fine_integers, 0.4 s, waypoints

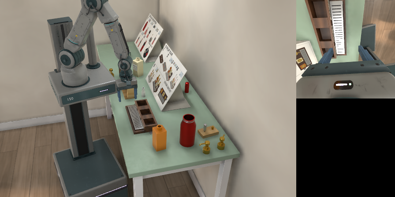R 284 236 137, 1 0 -100, -16 -99 -1, 82. Base. Camera 1643 -283 1077, -76 36 -55, 44 90 -1
28445,23565,13700,-31265,2475,-106,8179,0,0,0

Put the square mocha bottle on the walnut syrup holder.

14139,31490,17085,-31372,1223,91,8179,5,1,-3
